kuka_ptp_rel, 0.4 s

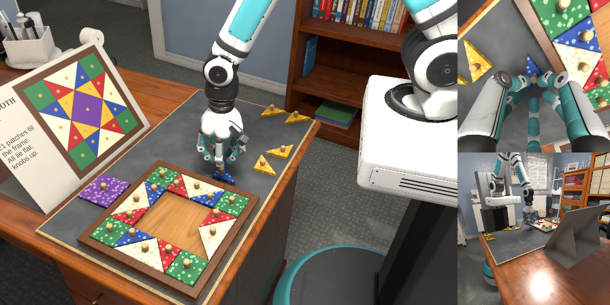R joints -8 30 124 0 26 15, 480 58 82, 0 0 -100, 99 -12 0, 28, tips 0 -22 147, 21 -7 146, 13 18 147, -13 18 146, -21 -7 146. Torso joints 686. Base. Camera 241 770 704, 23 -74 -63, -95 -30 1

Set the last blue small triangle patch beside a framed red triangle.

PTP_REL {A1 -0.05, A2 2.88, A3 -0.62, A4 0.00, A5 -2.24, A6 0.05}
GRIP(26.8)
SET_thumb({thumb_x 0.0, thumb_y 2.1, thumb_z 0.0})
SET_index({index_x -1.1, index_y 0.0, index_z 0.0})
SET_middle({middle_x -1.1, middle_y -1.1, middle_z 0.0})
SET_ring({ring_x -0.1, ring_y -1.0, ring_z 0.0})
SET_little({little_x 1.9, little_y 1.1, little_z 0.3})
